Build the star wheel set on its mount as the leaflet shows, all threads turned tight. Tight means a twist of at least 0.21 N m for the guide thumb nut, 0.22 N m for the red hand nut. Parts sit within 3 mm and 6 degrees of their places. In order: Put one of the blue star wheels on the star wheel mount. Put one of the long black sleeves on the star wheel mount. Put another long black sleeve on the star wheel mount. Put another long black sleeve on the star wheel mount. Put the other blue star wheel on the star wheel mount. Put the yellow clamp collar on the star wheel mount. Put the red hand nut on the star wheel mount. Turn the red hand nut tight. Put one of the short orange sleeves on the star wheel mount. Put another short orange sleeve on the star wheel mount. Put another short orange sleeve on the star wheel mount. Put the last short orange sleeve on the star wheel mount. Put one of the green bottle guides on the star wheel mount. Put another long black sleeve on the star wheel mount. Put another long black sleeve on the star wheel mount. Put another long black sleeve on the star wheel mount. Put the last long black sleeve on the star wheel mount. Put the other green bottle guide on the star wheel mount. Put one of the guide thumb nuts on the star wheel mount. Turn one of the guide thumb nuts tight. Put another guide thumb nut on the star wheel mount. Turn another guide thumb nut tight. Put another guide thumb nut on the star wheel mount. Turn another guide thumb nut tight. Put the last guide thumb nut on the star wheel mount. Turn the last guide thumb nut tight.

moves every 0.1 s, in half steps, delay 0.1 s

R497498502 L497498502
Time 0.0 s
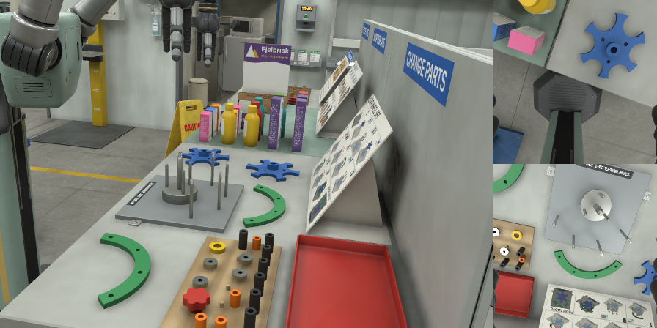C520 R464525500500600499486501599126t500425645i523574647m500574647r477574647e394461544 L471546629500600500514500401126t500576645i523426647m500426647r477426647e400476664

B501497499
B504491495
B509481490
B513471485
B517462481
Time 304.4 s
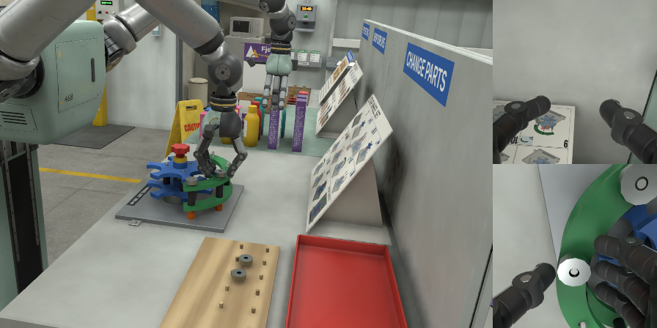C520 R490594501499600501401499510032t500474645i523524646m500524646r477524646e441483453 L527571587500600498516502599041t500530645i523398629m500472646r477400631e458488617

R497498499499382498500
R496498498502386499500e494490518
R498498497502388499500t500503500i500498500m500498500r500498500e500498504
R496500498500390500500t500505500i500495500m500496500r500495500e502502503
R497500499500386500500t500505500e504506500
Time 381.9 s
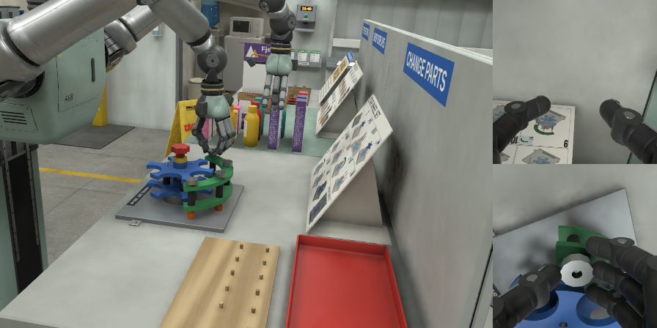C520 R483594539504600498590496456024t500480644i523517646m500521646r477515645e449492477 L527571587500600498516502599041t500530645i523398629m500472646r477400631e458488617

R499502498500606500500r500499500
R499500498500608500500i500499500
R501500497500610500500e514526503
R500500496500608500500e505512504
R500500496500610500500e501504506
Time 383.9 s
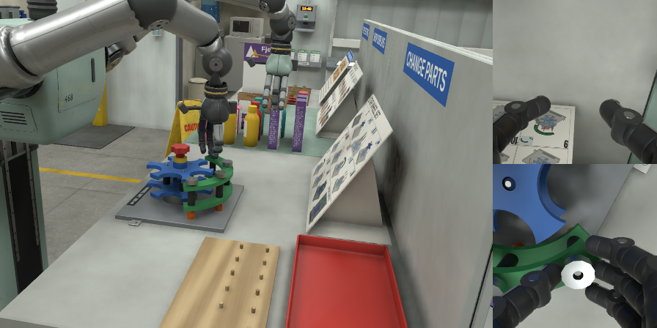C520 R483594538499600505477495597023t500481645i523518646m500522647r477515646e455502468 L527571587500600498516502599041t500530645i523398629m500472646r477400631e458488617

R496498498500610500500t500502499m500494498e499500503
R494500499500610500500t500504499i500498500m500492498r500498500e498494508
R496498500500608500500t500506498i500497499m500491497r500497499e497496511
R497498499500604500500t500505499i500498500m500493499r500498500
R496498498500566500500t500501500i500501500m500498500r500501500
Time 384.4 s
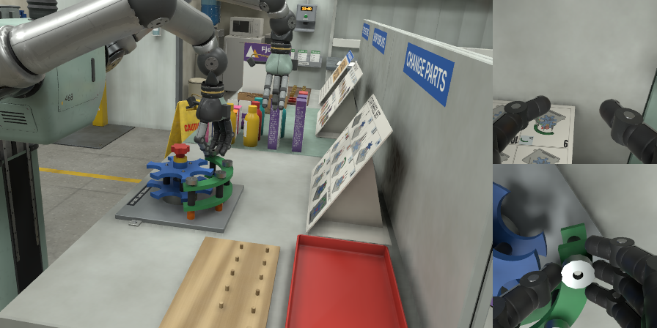C520 R483594538503600503572496570022t500481644i523517646m500521647r477514646e455501469 L527571587500600498516502599041t500530645i523398629m500472646r477400631e458488617

R498498497500528500500t500499500i500502500m500501500r500502500
R498500497i500503500r500503500
Rt500498499i500503500m500501499r500503500
Rt500498500m500501500
Rt500496500i500504500m500503500r500504500
Rm500504500
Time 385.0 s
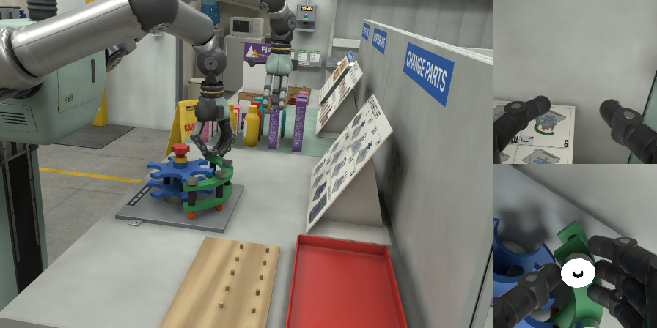C520 R483594538503600502589496545028t500479644i523520646m500524647r477518646e455503469 L527571587500600498516502599041t500530645i523398629m500472646r477400631e458488617

Rt500497500m500502499r500504500
R498496501498466501500t500497501i500502501m500499500r500504501e495488510
R501492502496418505500m500498500
R500492500494390506500r500503501
R497496499498384504500t500499500e484470519
R497498499501382502500
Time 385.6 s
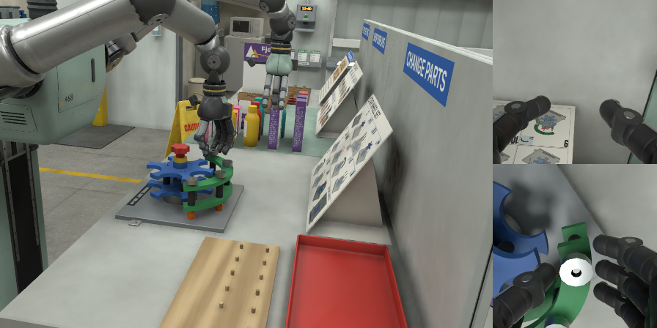C520 R483594539500600500556500583032t500475645i523524647m500525647r477523646e453499472 L527571587500600498516502599041t500530645i523398629m500472646r477400631e458488617

R498498497500384500500
R498498497500384500500e480470517
R497498499500382500500
R497498499502382499500
R497498499502382499500e478474518
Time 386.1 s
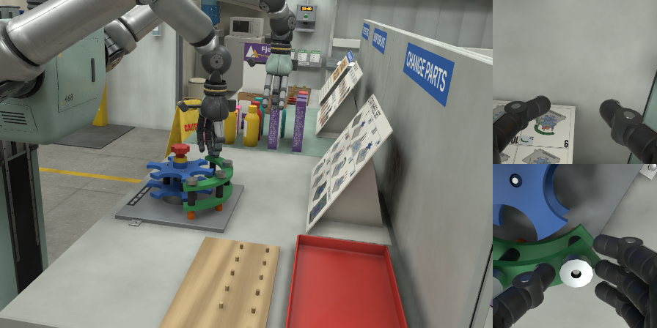C520 R483594539500600500451500587032t500474645i523524647m500524647r477524647e448491476 L527571587500600498516502599041t500530645i523398629m500472646r477400631e458488617

R499498498500382500500
R497498499500384500500
R497498499502384499500e477476524
R496498498502382499500
R496498498500386500500
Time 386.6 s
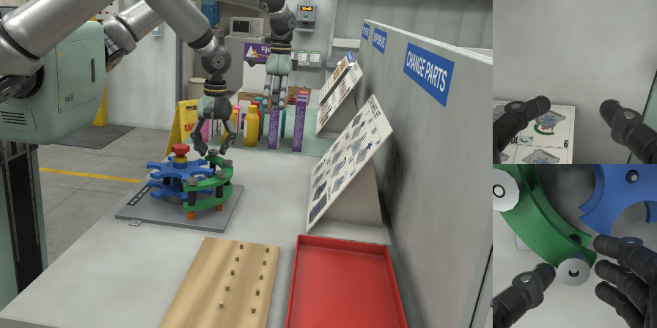C520 R483594539500600500400500495032t500474645i523524647m500524647r477524647e442483482 L527571587500600498516502599041t500530645i523398629m500472646r477400631e458488617

R497498499500386500500e487490520
R499498498500388500500e495498508
R499498498502388499500e498500504
R497498499502388499500t500504500i500497500m500496500r500496500e501502502
R496498498500390500500t500505500i500495500m500495500r500495500e503502501
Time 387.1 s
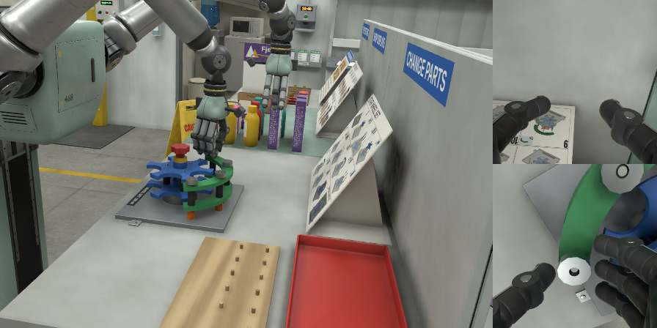C520 R483594539499600500456500410032t500474645i523524647m500524647r477524647e438480486 L527571587500600498516502599041t500530645i523398629m500472646r477400631e458488617

R496498498500388500500t500505500i500495500m500495500r500495500e504504502
R497498499500386500500i500499500m500498500r500499500e503504501
R497498499502406499500t500506498i500498499m500497499r500498499
R499500498502454499500t500509497i500496499m500494498r500496499e503502501
R497500499500506500500t500509497i500496499r500496499e521518485
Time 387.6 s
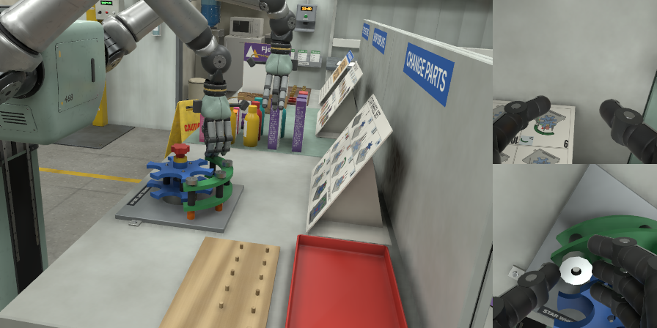C520 R483593539499600500551501414024t500479645i523519646m500521647r477519646e437480486 L527571587500600498516502599041t500530645i523398629m500472646r477400631e458488617

R498498497500560500500t500506498e540536466
R500498496500598500500t500503499i500499500
R500498496500614500500t500502500i500501500r500501500
R498498497500618500500t500503499m500495499r500501500
R496498498498616501500t500505498
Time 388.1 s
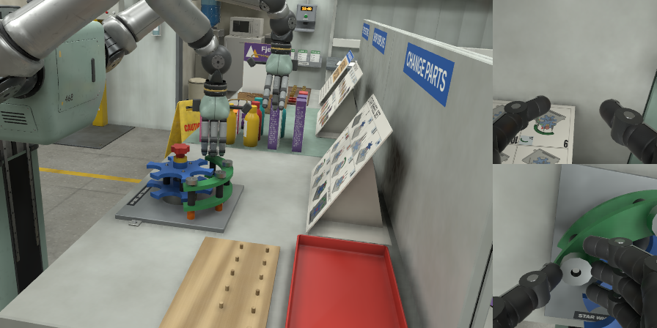C520 R483594539499600501496501400022t500480645i523516646m500520647r477516646e445486479 L527571587500600498516502599041t500530645i523398629m500472646r477400631e458488617

R496500498498618501500t500506498i500499500r500499500
R498500497500620500500t500507498
R498498497500616500500t500508498i500498500m500495499r500498500
R496498498500616500500e516526495
R495500496498616501500t500507498e512520500
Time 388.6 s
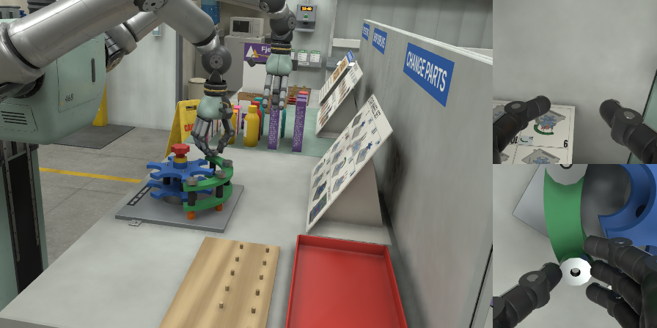C520 R483594539499600501409500459022t500480645i523516646m500520647r477516646e451495474 L527571587500600498516502599041t500530645i523398629m500472646r477400631e458488617

R495500496498616501500t500505498i500501500m500495499r500501500
R495500496500616500500t500504499m500496499
R495498496500616500500t500502499i500502500m500497499r500502500e506514499
R496498498500616500500e502504503
R494500499500618500500e500500507
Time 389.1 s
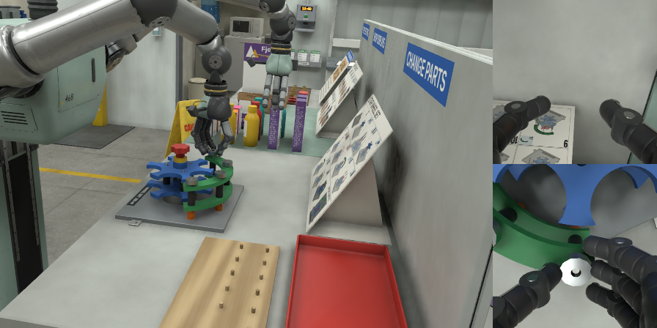C520 R483594539499600501421499562023t500480645i523516646m500521647r477516646e454501472 L527571587500600498516502599041t500530645i523398629m500472646r477400631e458488617

R496500500500616500500t500504499m500495499e500502504
R497498499500616500500t500507498i500498500m500494499r500498500e500502504
R497498499500616500500t500508498e500500504
R497498499500618500500m500494498e503504501
R497498499500616500500t500506498e503506501
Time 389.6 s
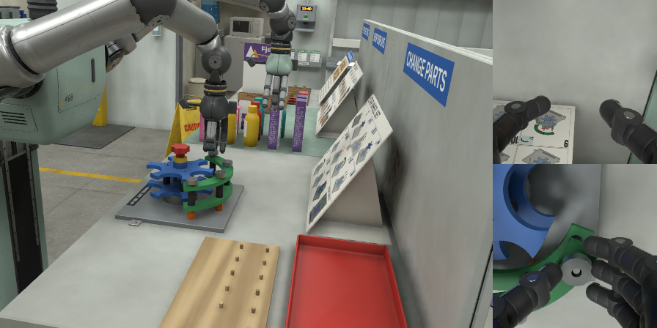C520 R483594538499600500520500598022t500481645i523516646m500521647r477516646e454500472 L527571587500600498516502599041t500530645i523398629m500472646r477400631e458488617

R497500499500618500500t500504498i500501500m500494498e499500503
R497500499500602500500t500502499i500501500m500497499
R499498498499558498500t500501500i500501500m500499500
R499498498500520500500t500500501m500501500r500501500
Rt500499500
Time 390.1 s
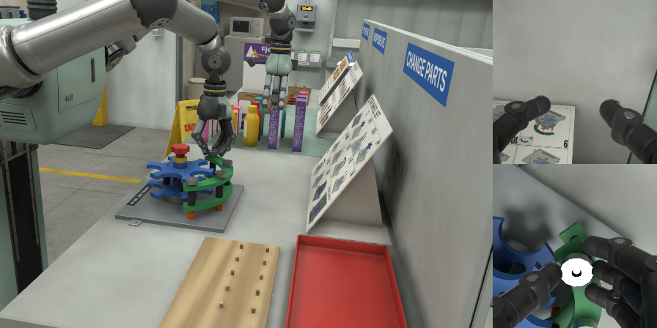C520 R483594539499600500589501545023t500480645i523516646m500521647r477515646e455502472 L527571587500600498516502599041t500530645i523398629m500472646r477400631e458488617

Ri500501500m500501500r500502500
Rt500499499i500502500m500502500r500502500
Rt500496499i500505500m500504500r500505500
Rt500495500i500506501m500503500r500507501
R496500498502490499500i500506501m500501500e497492502
R496498498502446499500t500498500
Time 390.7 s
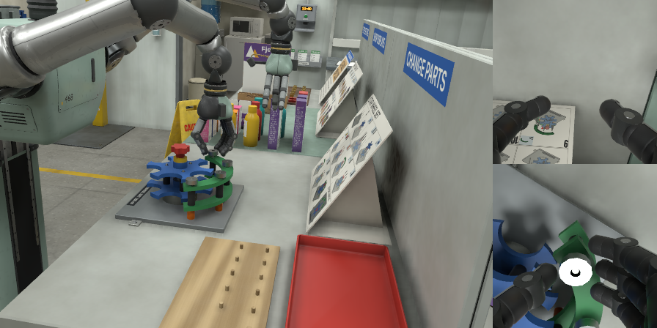C520 R483594539499600500590501544032t500475645i523521646m500525647r477521646e455502472 L527571587500600498516502599041t500530645i523398629m500472646r477400631e458488617

R498496497500404500500t500499500r500502500
R499498498500386500500m500499499
R497500499500384500500r500501500e482470516
R497498499500382500500
R496496498502384499500
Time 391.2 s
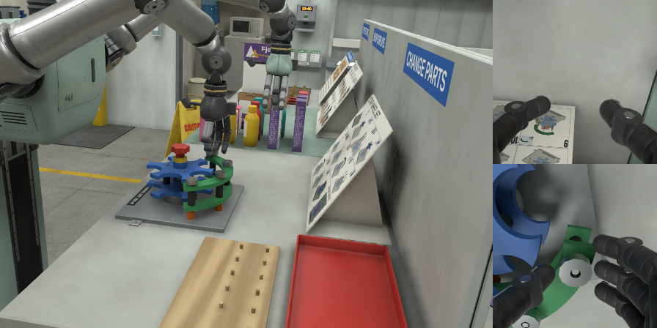C520 R483594539499600500519500598032t500474645i523524647m500524646r477524646e451495474 L527571587500600498516502599041t500530645i523398629m500472646r477400631e458488617

R498498497502382499500e479470515
R499498498500384500500
R497498499500384500500
R497498499502382499500
R499498498502384499500e477474524
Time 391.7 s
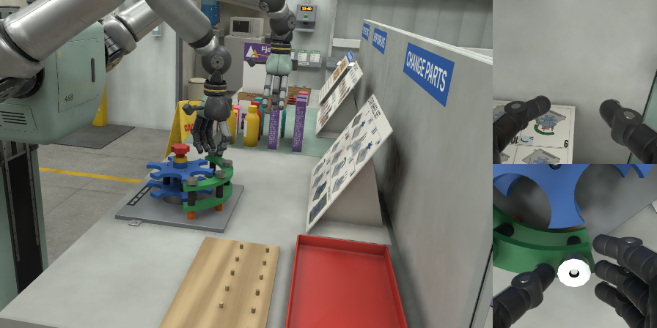C520 R483594539499600500421499561032t500474645i523524647m500524646r477524646e445487479 L527571587500600498516502599041t500530645i523398629m500472646r477400631e458488617

R499498498500384500500
R496498498500384500500
R496498498502384499500
R497498499502384499500e484490517
R497498499500388500500e495500508
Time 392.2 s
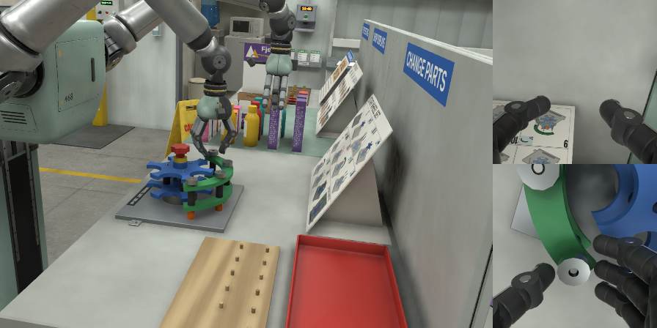C520 R483594539499600500409500458032t500474645i523524647m500524646r477524646e439481485 L527571587500600498516502599041t500530645i523398629m500472646r477400631e458488617

R499498498500388500500e503504501
R499500498502388499500t500501500i500499500m500499500r500499500e502502503
R496500498502388499500t500504500i500495500m500496500r500495500e500500504
R494498499500386500500e503504501
R497498499500388500500t500504500i500496500m500496500r500496500e506506499
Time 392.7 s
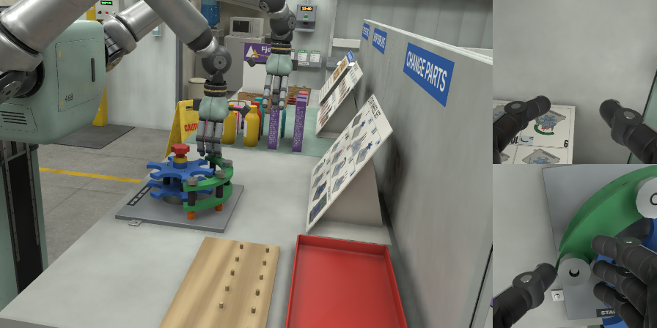C520 R483594539499600500491500400028t500476645i523521647m500522646r477521647e438480486 L527571587500600498516502599041t500530645i523398629m500472646r477400631e458488617

R499498498500388500500t500501500i500499500m500499500r500499500e506506499
R499498498502424499500t500504498i500498499m500498499r500498499e508508495
R497498499502470499500t500508498i500496499m500496499r500497499e513512490
R496498498500530500500t500510497i500495499m500494499r500495499e523520481
R499498498500580500500i500496499
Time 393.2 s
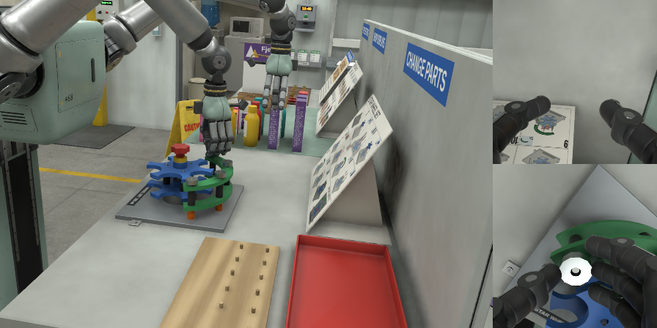C520 R483594539499600500552501414023t500480644i523517646m500521646r477517646e439481484 L527571587500600498516502599041t500530645i523398629m500472646r477400631e458488617

R498498497500608500500i500497499m500492498r500497499
R498498497499614498500r500498500
R498500497498618501500t500507498
R498500497500618500500m500493498
R497498495500618500500t500506498m500494498
